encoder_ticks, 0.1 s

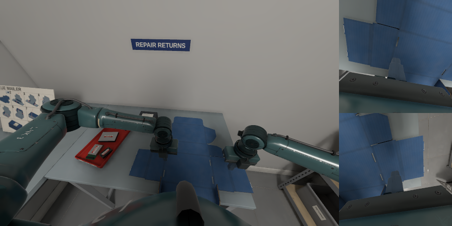R joints 56 57 -76 118 68 -85 59, 373 -233 74, -1 1 -100, 0 -100 -1, 0. L joints 78 27 -102 108 75 -76 83, 380 62 75, 0 -2 -100, -1 -100 2, 0. Torso joints 501. Base. Head 7 40. Camera 114 10 579, 76 9 -65, 12 -99 0
2680,2702,1187,3386,2817,1084,2719,0,2940,2355,889,3272,2901,1181,2991,0,501,0,0,2048,2126,2505

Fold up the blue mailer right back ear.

2703,2654,1200,3217,2837,1104,2596,0,2940,2281,895,3089,2939,1203,2881,0,501,0,0,2048,2125,2505
